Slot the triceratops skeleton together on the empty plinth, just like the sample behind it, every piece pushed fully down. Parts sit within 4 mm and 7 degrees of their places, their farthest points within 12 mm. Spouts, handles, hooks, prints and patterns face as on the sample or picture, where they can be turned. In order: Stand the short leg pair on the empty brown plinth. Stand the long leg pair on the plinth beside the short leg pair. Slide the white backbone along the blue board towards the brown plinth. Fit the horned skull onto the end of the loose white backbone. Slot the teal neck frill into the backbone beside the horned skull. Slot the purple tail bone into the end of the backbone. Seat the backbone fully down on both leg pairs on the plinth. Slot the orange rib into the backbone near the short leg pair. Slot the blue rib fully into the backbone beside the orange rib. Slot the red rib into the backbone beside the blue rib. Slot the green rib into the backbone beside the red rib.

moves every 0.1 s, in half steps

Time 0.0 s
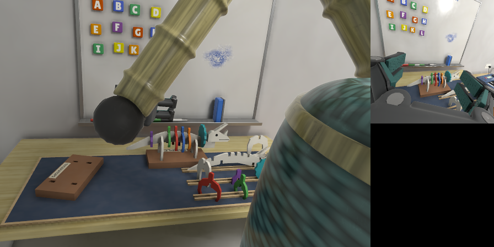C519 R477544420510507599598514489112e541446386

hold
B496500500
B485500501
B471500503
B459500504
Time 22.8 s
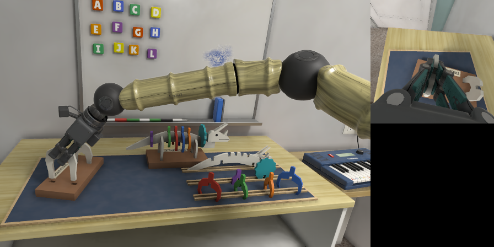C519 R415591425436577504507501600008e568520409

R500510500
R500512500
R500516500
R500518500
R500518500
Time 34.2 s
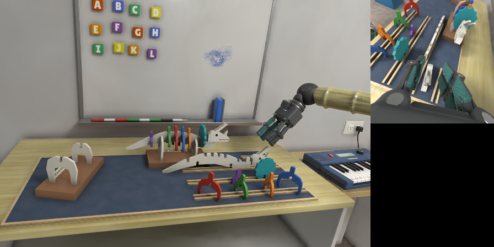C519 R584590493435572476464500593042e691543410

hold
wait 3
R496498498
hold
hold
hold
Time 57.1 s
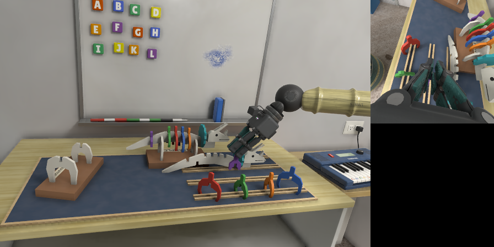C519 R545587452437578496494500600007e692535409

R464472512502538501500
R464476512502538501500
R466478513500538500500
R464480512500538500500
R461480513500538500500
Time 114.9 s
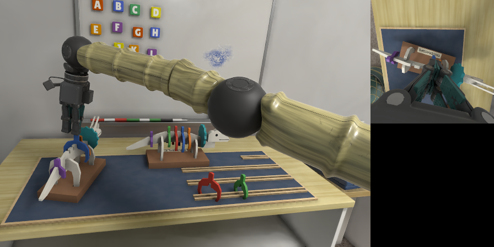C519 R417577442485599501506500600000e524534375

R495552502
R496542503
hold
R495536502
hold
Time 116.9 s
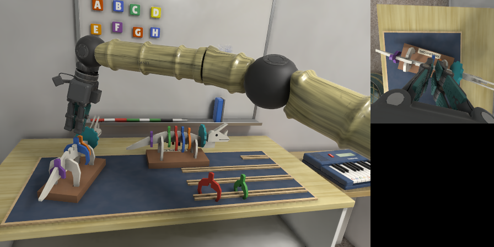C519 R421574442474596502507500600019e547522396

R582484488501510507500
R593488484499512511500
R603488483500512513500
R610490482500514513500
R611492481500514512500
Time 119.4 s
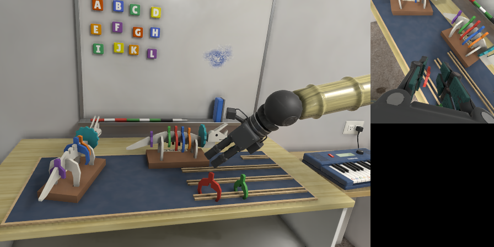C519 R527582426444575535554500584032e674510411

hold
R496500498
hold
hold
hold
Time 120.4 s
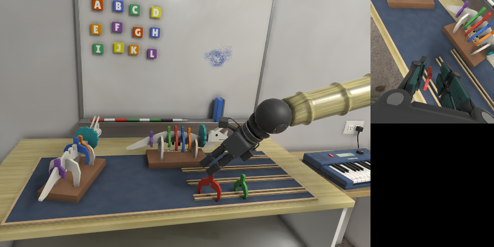C519 R524590427447578534553500585032e668511414

R492526502
R495514502
hold
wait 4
R501500498
hold
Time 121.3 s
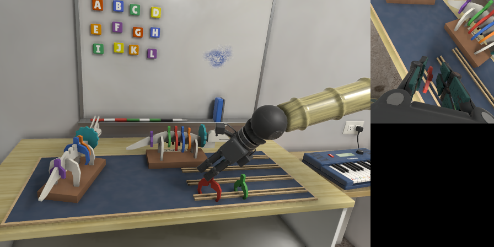C519 R523594428448578534553499584032e666512415

hold
hold
R500500500500500500468
hold
hold
hold
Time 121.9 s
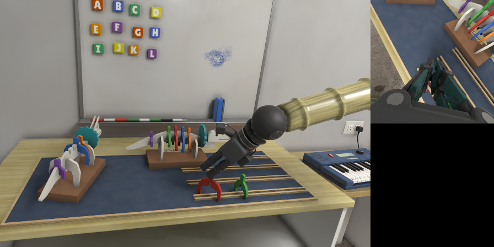C519 R523594428447578534554499584007e667513415

hold
hold
R498486499
R496466498
R479452500500498500500
R450448504500496500500e460474503
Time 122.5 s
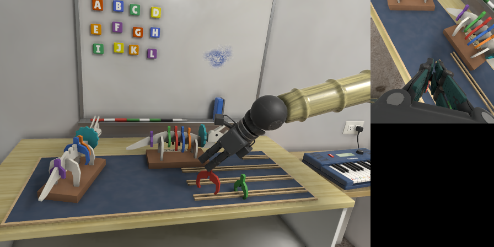C519 R520587428447578533553500585007e666509414

R422452505500492500500e436474508
R408458507502488501500
R403458506501486503500
R399460506501486503500
R396462507501486503500
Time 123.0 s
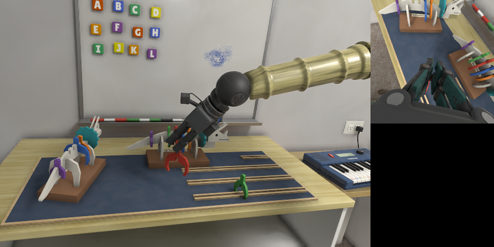C519 R494575430443578527542500591007e645502416

R399464506501484503500
R399464506501484503500
R398466508501486503500
R396468507501486503500
R396468507501484503500
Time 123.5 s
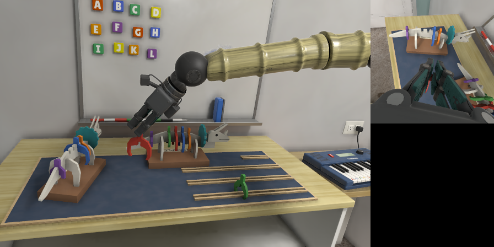C519 R465566432439577518528500596007e621501417

R398470508501484503500
R398472508501486503500
R396476507501486503500
R394480506503486504500
R393488508503486504500
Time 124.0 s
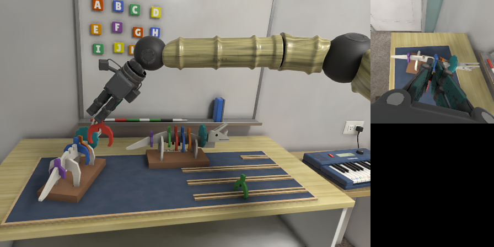C519 R437559434436576509514500599007e595509416

R395498509501486503500
R407516508501488503500
R428542506501492503500
R457554504
R483554502
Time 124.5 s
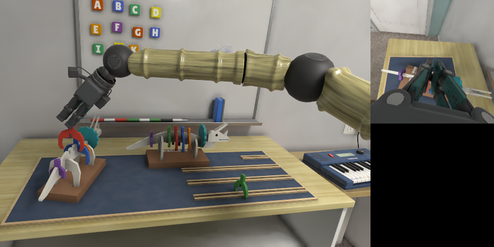C519 R417568436435576503506501600007e573521412

R499538502502500501500
R504516502
R502504501
hold
hold
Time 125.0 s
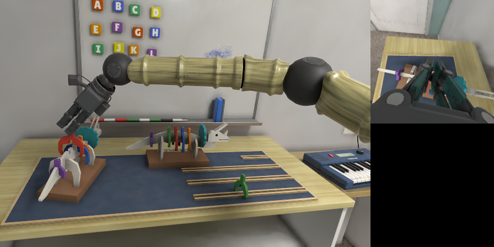C519 R417571436434575504506500600007e572524412

hold
hold
R503500499
hold
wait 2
R500504500499500497500
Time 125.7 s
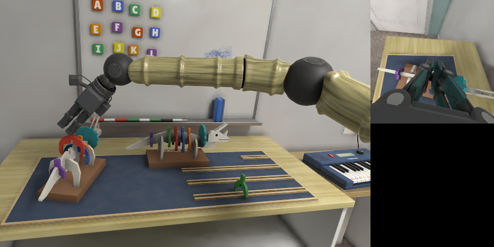C519 R418571436435575504506500600007e573524412

R503508499498500495500
R503514499
R502516501
R500518500501500498500
R500518500
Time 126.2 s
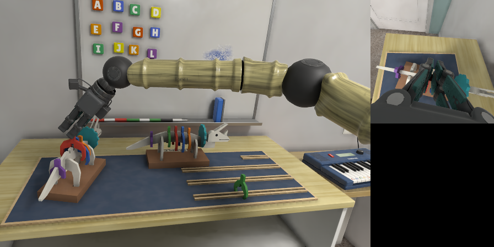C519 R418574436436577503506501600007e572525412

R500526500
R500534500
R500534500
R498534499
R498540499
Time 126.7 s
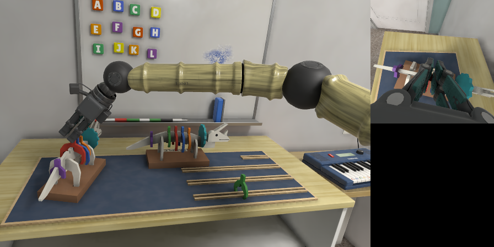C519 R418578436436577504506500600008e572527413

R498542499
R498530499
R498524499
R498512499
R498500499
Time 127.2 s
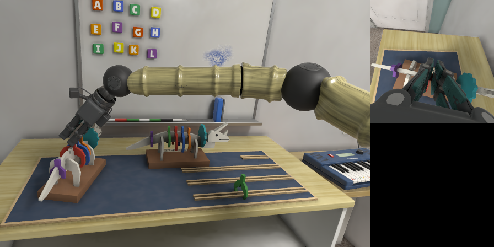C519 R418580436436577504506500600007e572527413

R498498499
hold
R500496500
hold
R500498500499500502510
R500498500499500502505
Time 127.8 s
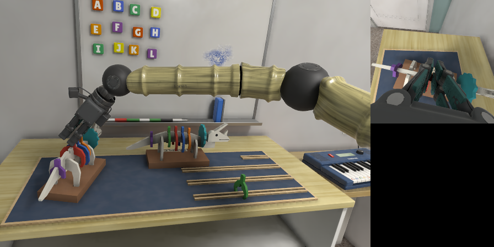C519 R418580436437577503506500600012e572527413

hold
hold
R501496498
R507478499
R516460500
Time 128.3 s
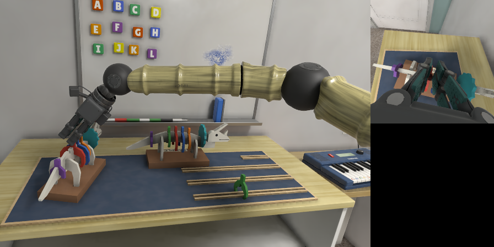C519 R419578436436577503506501600012e573527413

R533456498500502500500
R553464495501504498500
R578476495501510498500
R594484494500518500500
R603490495498522499500
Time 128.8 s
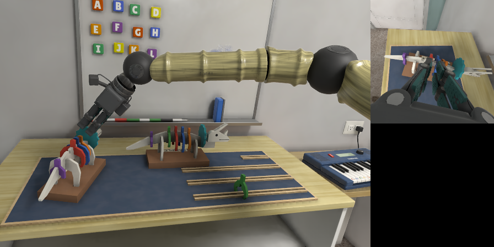C519 R435570435437577509514500599012e590515416

R604494493498524499500
R604498493498524499500
R602500492498524499500
R604500493501526498500
R606500494501526498500
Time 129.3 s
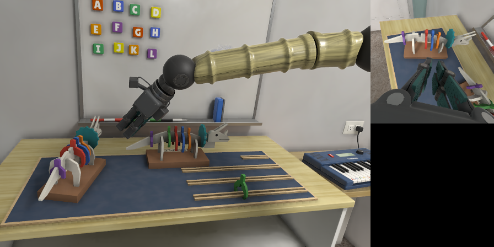C519 R464569433440577523537501593012e615499416

R604500493499526497500e582470492
R603502495499526497500
R603502495499526497500
R604502493499526497500
R604502493501526498500
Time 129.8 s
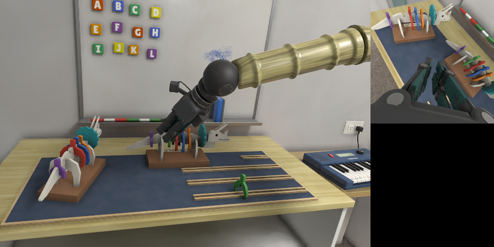C519 R490569431447577536556501583012e638493413

R603506495501526498500
R603508495498526499500
R602508496499526497500e576510489
R602510496501526498500e577512488
R604516497501526498500e577514485
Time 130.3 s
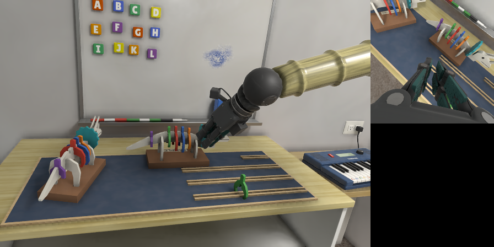C519 R521571429458577548576501565012e660494409

R603520499499526497500
R600526500499526497500
R589536503501522498500
R576546507501518498500
R549548511499512497500
